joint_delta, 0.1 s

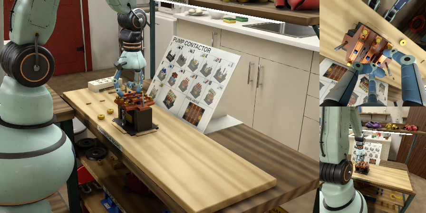R joints -7 7 132 -2 36 -84, 321 39 143, -3 -1 -100, -5 100 -1, 46, tips 0 20 114, 33 17 148, -32 16 148. Torso joints 282. Base. Camera -238 -1069 589, 48 79 -37, 86 -52 0

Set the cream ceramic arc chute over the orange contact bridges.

R500493497500511500499t500499499i500500500m500502499
